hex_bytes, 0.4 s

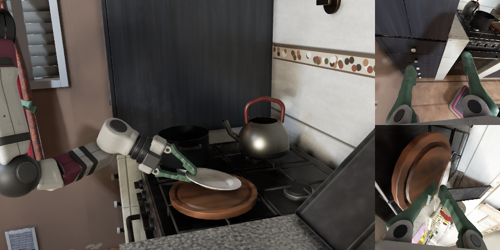R -9 365 810, 86 51 -1, 51 -86 0, 3. L -623 300 1348, 90 43 10, 27 -37 -89, 100. Camera 1326, -1 28 96, 100 4 0

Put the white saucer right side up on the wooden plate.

7FB76985E800800800FFF800800800800800800000
